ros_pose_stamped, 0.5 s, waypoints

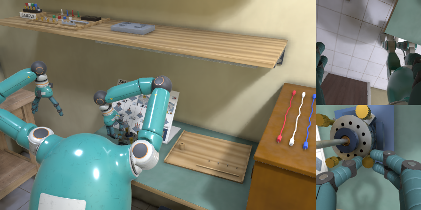R 360 -22 982, 17 -26 -95, -92 30 -25, 11, tips 0 -16 147, 12 11 145, -12 14 146. L 320 341 1095, 0 0 -100, 0 -100 0, 126, tips 0 75 145, 12 -74 147, -12 -74 147. Camera -834 -500 1815, 86 20 -46, 22 -98 0
right_pose: {position: {x: 0.3599, y: -0.0223, z: 0.9815}, orientation: {x: 0.569, y: -0.807, z: 0.157, w: 0.005}}
right_gripper: {position: 0.0114}
right_thumb: {thumb_x: 0.0000, thumb_y: -0.0164, thumb_z: 0.1466}
right_index: {index_x: 0.0115, index_y: 0.0107, index_z: 0.1453}
right_middle: {middle_x: -0.0115, middle_y: 0.0136, middle_z: 0.1460}
left_pose: {position: {x: 0.3199, y: 0.3410, z: 1.0946}, orientation: {x: -1.000, y: 0.000, z: 0.000, w: 0.000}}
left_gripper: {position: 0.1261}
left_thumb: {thumb_x: 0.0000, thumb_y: 0.0751, thumb_z: 0.1454}
left_index: {index_x: 0.0115, index_y: -0.0740, index_z: 0.1466}
left_middle: {middle_x: -0.0115, middle_y: -0.0740, middle_z: 0.1466}

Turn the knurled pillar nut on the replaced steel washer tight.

right_pose: {position: {x: 0.3589, y: -0.0191, z: 0.9807}, orientation: {x: 0.924, y: -0.349, z: 0.127, w: 0.093}}
right_gripper: {position: 0.0283}
right_thumb: {thumb_x: 0.0000, thumb_y: -0.0236, thumb_z: 0.1458}
right_index: {index_x: 0.0115, index_y: 0.0224, index_z: 0.1466}
right_middle: {middle_x: -0.0115, middle_y: 0.0211, middle_z: 0.1469}
left_pose: {position: {x: 0.3197, y: 0.3414, z: 1.0947}, orientation: {x: -1.000, y: 0.000, z: 0.000, w: 0.000}}
